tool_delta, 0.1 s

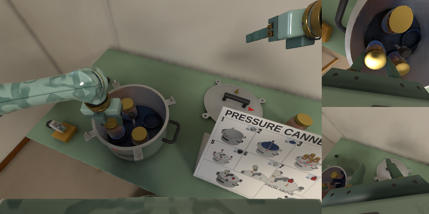R 272 227 382, -18 69 71, 97 0 24, 60. L -180 485 258, 0 100 1, 100 0 0, 55. Base. Head 0 56. Camera 619, 0 83 56, 100 0 0

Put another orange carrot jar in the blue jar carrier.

R500500500 L500500512500500500490 B500500500 E500500
